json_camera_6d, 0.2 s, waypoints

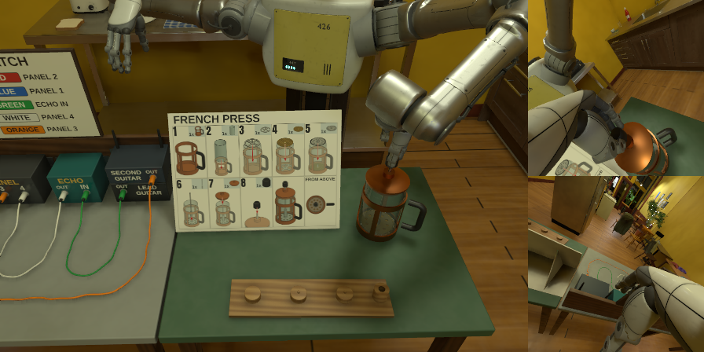R -337 -314 1073, 2 74 67, -30 64 -71, 104, tips 9 -10 133, 25 112 135, 7 113 135, -11 113 131. L 286 -40 891, 2 75 66, -42 61 -67, 18, tips 16 -34 133, 26 -66 135, 8 -70 134, -11 -47 60. Base. Camera 803, -2 -74 -67
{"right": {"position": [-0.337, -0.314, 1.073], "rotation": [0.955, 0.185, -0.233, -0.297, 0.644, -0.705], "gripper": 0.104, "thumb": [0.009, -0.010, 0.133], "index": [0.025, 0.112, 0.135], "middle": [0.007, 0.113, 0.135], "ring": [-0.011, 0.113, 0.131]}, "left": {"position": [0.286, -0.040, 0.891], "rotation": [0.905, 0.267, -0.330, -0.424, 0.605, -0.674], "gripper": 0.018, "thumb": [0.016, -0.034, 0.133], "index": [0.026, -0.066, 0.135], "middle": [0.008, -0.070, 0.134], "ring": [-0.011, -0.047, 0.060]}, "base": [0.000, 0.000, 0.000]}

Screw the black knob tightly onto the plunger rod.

{"right": {"position": [-0.337, -0.314, 1.073], "rotation": [0.955, 0.184, -0.233, -0.297, 0.644, -0.705], "gripper": 0.104, "thumb": [0.009, -0.010, 0.133], "index": [0.025, 0.112, 0.135], "middle": [0.007, 0.113, 0.135], "ring": [-0.011, 0.113, 0.131]}, "left": {"position": [0.287, -0.042, 0.893], "rotation": [0.999, -0.042, 0.029, 0.050, 0.661, -0.749], "gripper": 0.003, "thumb": [0.011, -0.067, 0.119], "index": [0.024, -0.053, 0.130], "middle": [0.006, -0.051, 0.126], "ring": [-0.011, -0.047, 0.060]}, "base": [0.000, 0.000, 0.000]}
